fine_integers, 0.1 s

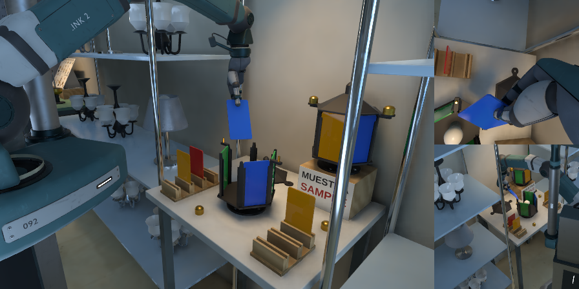R 242 572 275, 29 -49 -82, -37 73 -57, 0, tips 15 41 125, 17 54 126, 6 45 63. Base. Camera 502 -223 427, -36 88 -32, 93 38 0
24200,57220,27504,-6706,27569,-8519,0,1475,4072,12463,1685,5353,12585,642,4498,6285,0,0,0

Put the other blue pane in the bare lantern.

24212,56961,26911,-6350,27716,-8210,0,1703,5096,12107,1817,4273,12250,639,4447,6362,-4,1,1
